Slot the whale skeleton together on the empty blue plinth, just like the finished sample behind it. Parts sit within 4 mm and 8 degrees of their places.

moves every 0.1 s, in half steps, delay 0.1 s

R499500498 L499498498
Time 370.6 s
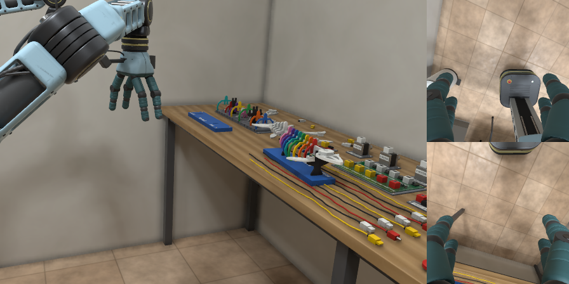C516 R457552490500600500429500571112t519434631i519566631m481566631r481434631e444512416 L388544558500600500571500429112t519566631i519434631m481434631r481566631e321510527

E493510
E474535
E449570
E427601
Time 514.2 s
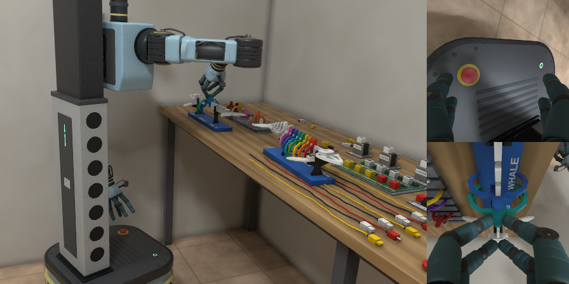C516 R499571688477582552409500459009t518488631i519513631m481508629r481492629e528522585 L412707669548585477556450433112t519566631i519434631m481434631r481566631e360589684

R498512499e500496500
hold
hold
hold
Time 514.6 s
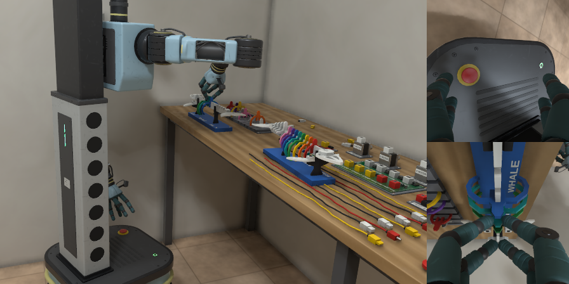C516 R499573688477582552409500459009t518488631i519513631m481508629r481492629e528522585 L412707669548585477556450433112t519566631i519434631m481434631r481566631e361589684

hold
Rt500502499i500497499
Rt500501500i500501500
Rt500498500i500502500m500502500r500498500
Rt500496500i500504500m500505500r500495500
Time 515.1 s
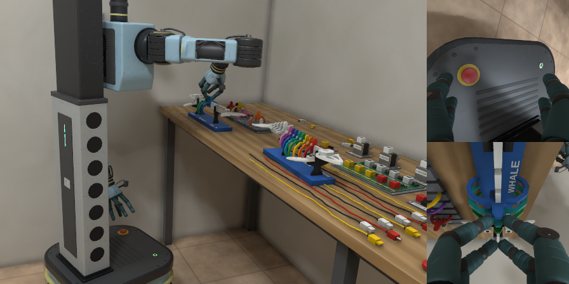C516 R499573688477582552409500459011t518487631i519514631m481508629r481492629e528522585 L412707669548585477556450433112t519566631i519434631m481434631r481566631e361589684

Rt500489500i500510500m500513501r500488501
Rt500488500i500511500m500515502r500485502
Rt500491500r500487502
Rm500508501
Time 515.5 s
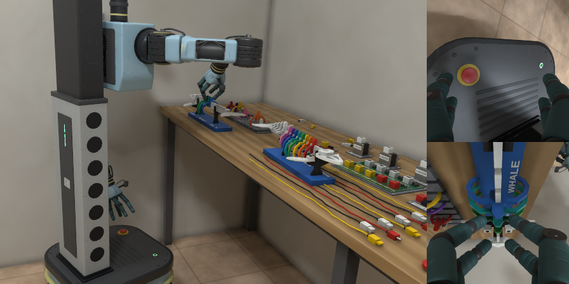C516 R499573688477582552409500459032t518475631i519524631m481521631r481479630e528522585 L412707669548585477556450433112t519566631i519434631m481434631r481566631e361589684

Rr500495501
hold
R498492499
R498482499m500501500
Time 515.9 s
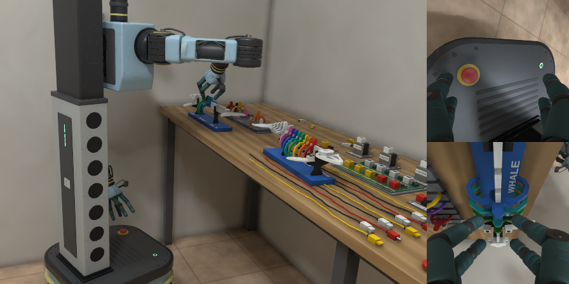C516 R499573688477582552409500459035t518474631i519526631m481525631r481475631e528522585 L412707669548585477556450433112t519566631i519434631m481434631r481566631e361589684

R506466506
R519450516
R544452532
R569472552
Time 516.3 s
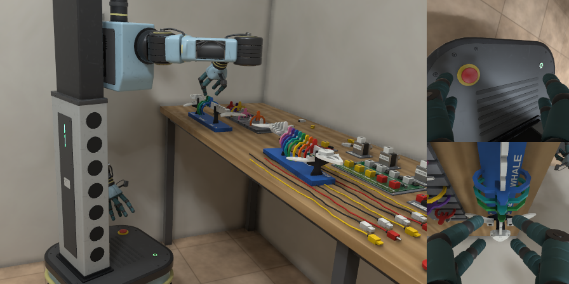C516 R501567689477582552409500459035t518474631i519526631m481525631r481475631e528520585 L412707669548585477556450433112t519566631i519434631m481434631r481566631e361589684

R589498566502502501500
R598516573
R601522573
R599524572
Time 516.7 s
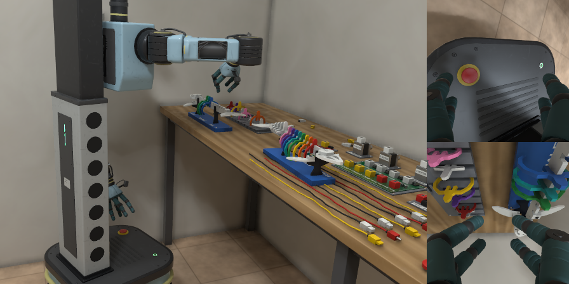C516 R516567700476582552409499460035t518474631i519526631m481525631r481475631e529521594 L412707669548585477556450433112t519566631i519434631m481434631r481566631e361589684

R587528565503502499500
R571534553
R549536535
R527532518
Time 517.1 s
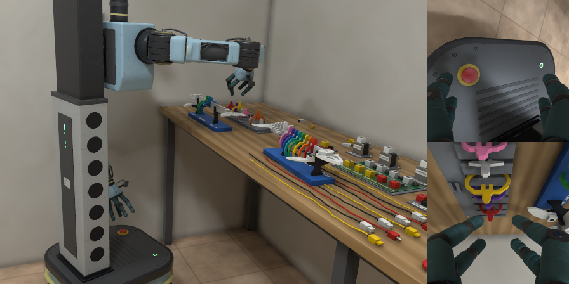C516 R532573711476582552409499460035t518474631i519526631m481525631r481475631e528525608 L412707669548585477556450433112t519566631i519434631m481434631r481566631e360589684

R510524506
hold
hold
R498500499
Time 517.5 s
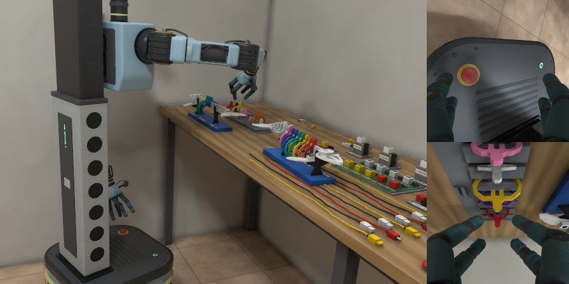C516 R533576712477582553408500460035t518474631i519526631m481525631r481475631e528527609 L412707669548585477556450433112t519566631i519434631m481434631r481566631e360589684

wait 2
R498510499t500512500i500488500m500488500r500512500
R498522499
R498532499t500512500i500488500m500488500r500513500
R498534499t500502499i500496499m500497499r500504499
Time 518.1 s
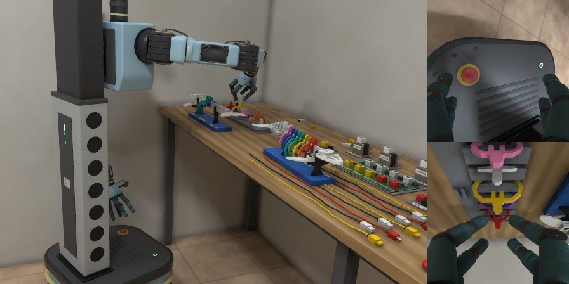C516 R533578712477582553408500460017t518484631i519517631m481517631r481483631e527528609 L412707669548585477556450433112t519566631i519434631m481434631r481566631e360589684

R498524499t500504499i500493498m500493498r500508498
Rt500501499i500498499m500498499r500502499
Rt500505499i500493498m500494498r500507498
hold
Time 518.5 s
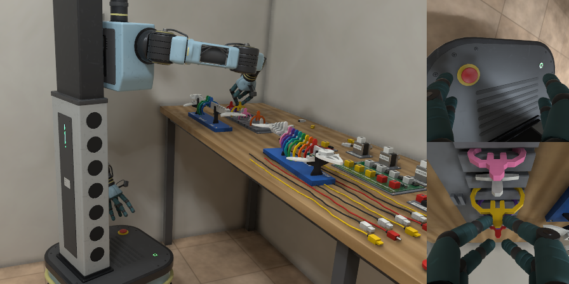C516 R533582712477582553408500460010t518487630i519513630m481512630r481489630e527529609 L412707669548585477556450433112t519566631i519434631m481434631r481566631e360589684

hold
hold
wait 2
R498488499e501488505
R498472499
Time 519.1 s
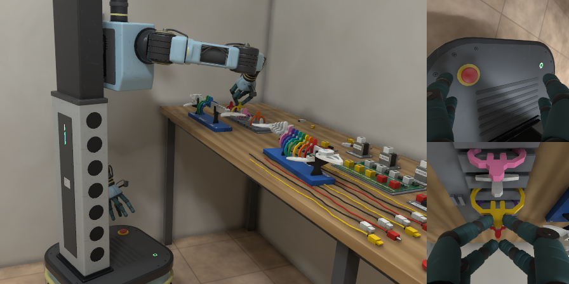C516 R533582712477582553408500460009t518487631i519513631m481509629r481493629e527529609 L412707669548585477556450433112t519566631i519434631m481434631r481566631e361589684

R492444498
R483422493
R459408483
R431410471
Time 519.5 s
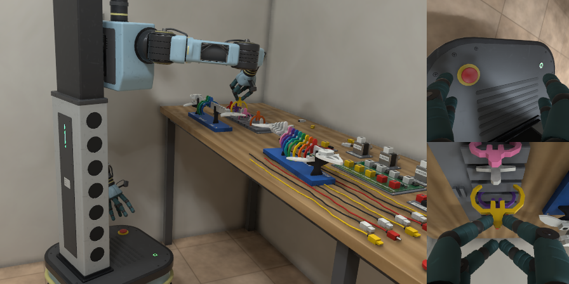C516 R532573712477582553408500461009t518487631i519513631m481509629r481493629e528524607 L412707669548585477556450433112t519566631i519434631m481434631r481566631e361588684

R405422461
R390434454
R383444450
R381452449
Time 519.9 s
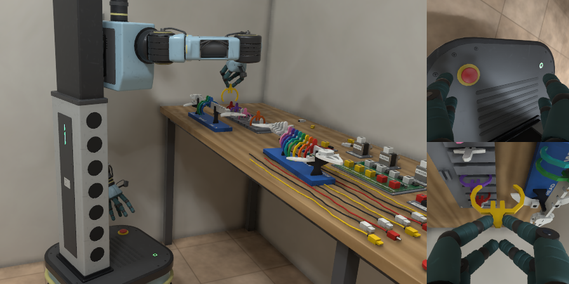C516 R519561707478582553408501461009t518487631i519513631m481509629r481493629e529519601 L412707669548585477556450433112t519566631i519434631m481434631r481566631e361588684

R387478452
R398508457
R429544470e499502490
R459562483499496502500e500512496
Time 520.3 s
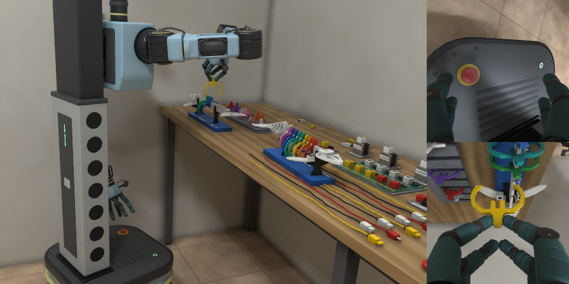C516 R500556699478582553408501461009t518487631i519513631m481509629r481493629e528516595 L412707669548585477556450433112t519566631i519434631m481434631r481566631e361588684

R485560494
R495542497499498502500
R497522498
R497508498
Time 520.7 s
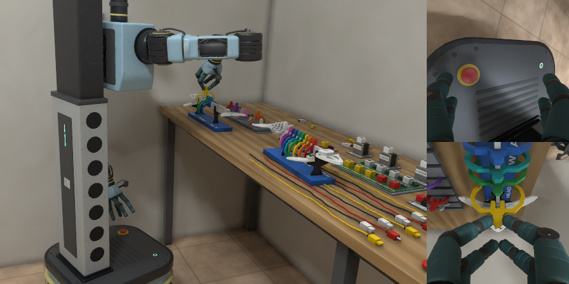C516 R495566697476582553409500460009t518487631i519513631m481509629r481493629e529518594 L412707669548585477556450433112t519566631i519434631m481434631r481566631e360589685

hold
hold
hold
R500502500
R500506500
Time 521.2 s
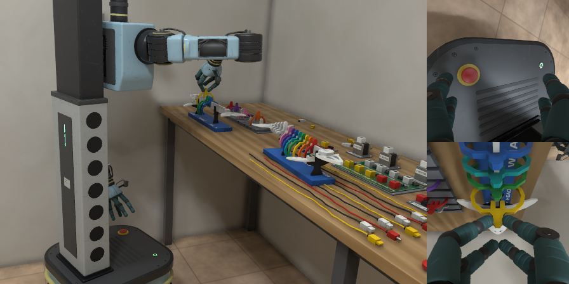C516 R495567697476582553409500460009t518487631i519513631m481509629r481493629e529518594 L412707669548585477556450433112t519566631i519434631m481434631r481566631e360589684

R500510500
R499512497
R499512497
R498512499
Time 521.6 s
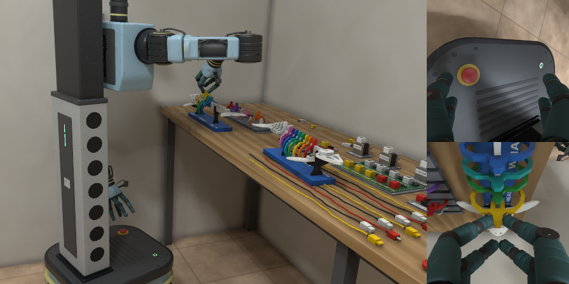C516 R495569697476582553409499460009t518487631i519513631m481509629r481493629e529519594 L412707669548585477556450433112t519566631i519434631m481434631r481566631e360589684

R498512499
R498512499
R498512499
R498512499
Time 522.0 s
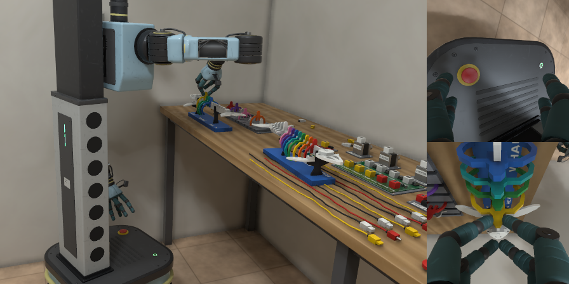C516 R495571697476582553409499460009t518487631i519513631m481509629r481493629e529520594 L412707669548585477556450433112t519566631i519434631m481434631r481566631e360589684

R498514499
R498514499
R498510499
hold
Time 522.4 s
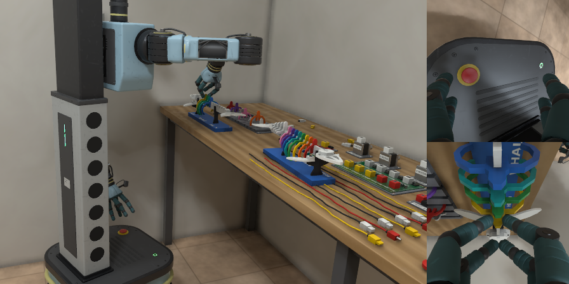C516 R495573697476582553409499460009t518487631i519513631m481509629r481493629e529521595 L412707669548585477556450433112t519566631i519434631m481434631r481566631e360589684

hold
R498500499
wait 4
Rt500502499i500497499
Rt500499500i500499500m500499500r500499500
R498498499t500498500i500502500m500502500r500498500
